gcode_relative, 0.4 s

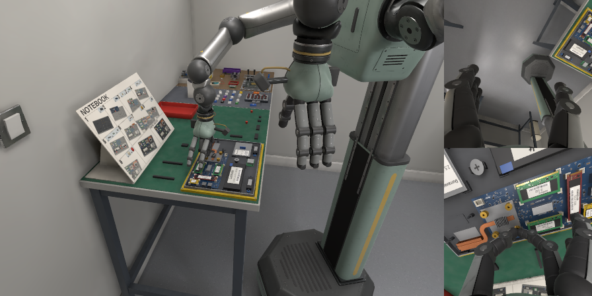R 523 -93 49, 0 0 -100, 56 83 0, 0, tips 0 -8 145, 23 90 138, 0 5 144, -23 91 138. L 395 362 359, 0 0 -100, 1 -100 0, 126, tips 0 76 145, 23 -74 147, 0 -74 147, -23 -74 147. Base. Camera 615 798 620, -14 -84 -52, -99 17 0

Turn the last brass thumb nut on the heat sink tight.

T1 G91 G1 X0.5 Y-0.2 Z-0.2 A0.0 B0.0 C-36.3 S0.0
